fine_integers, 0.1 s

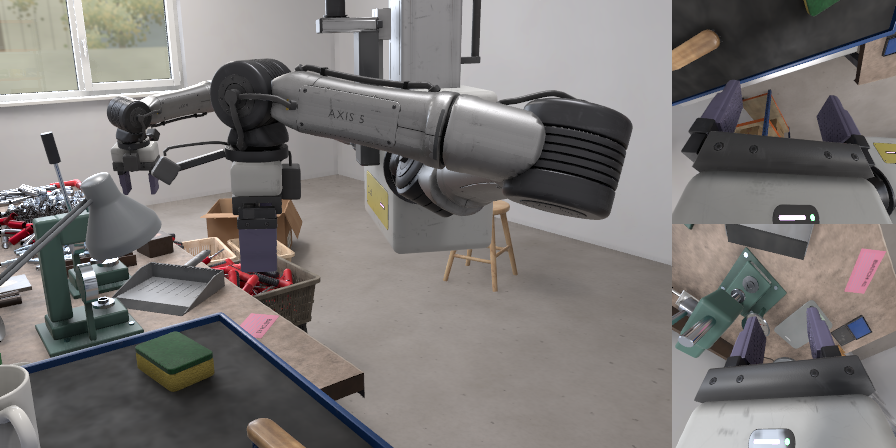R 583 -325 345, 0 -18 -98, -99 11 -1, 52. L 316 454 434, 3 -2 -100, -4 -100 2, 94. Base. Camera 314 1159 660, -12 -95 -28, -99 13 -3
58298,-32500,34502,20105,-22411,1985,5222,31566,45367,43423,31238,-654,450,9400,0,0,0

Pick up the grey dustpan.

57917,-37149,31494,19317,-22687,2176,5222,31565,45366,43420,31244,-656,447,9400,-6,3,-1
